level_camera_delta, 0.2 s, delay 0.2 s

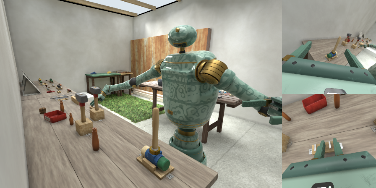R -457 409 1291, -62 58 -53, -64 1 76, 26. L 359 153 416, -100 7 5, 4 -6 100, 110. Base. Camera 452, 0 23 97, 100 0 0

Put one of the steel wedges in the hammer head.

R499501501500500500500 L500500500 B500500500
